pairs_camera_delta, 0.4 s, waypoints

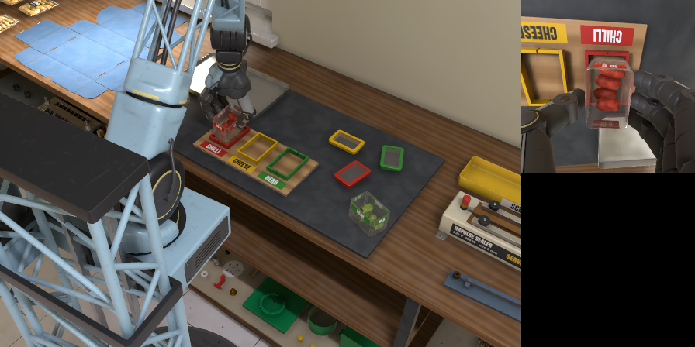R -85 -159 1615, -4 62 78, -79 -50 36, 52, tips 0 -39 176, 30 37 178, 0 36 178, -30 36 178. Base. Camera 1119, 0 -71 -70

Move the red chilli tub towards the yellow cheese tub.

position x=+1 y=+4 z=-1 rotation rx=-0.2 ry=+0.1 rz=-0.1 grip=-15 thumb thumb_x=+0 thumb_y=+8 thumb_z=-1 index index_x=+0 index_y=-4 index_z=-1 middle middle_x=+0 middle_y=-4 middle_z=-1 ring ring_x=+0 ring_y=-4 ring_z=-1 | base forward=+0 left=+0 turn_left=+0.0
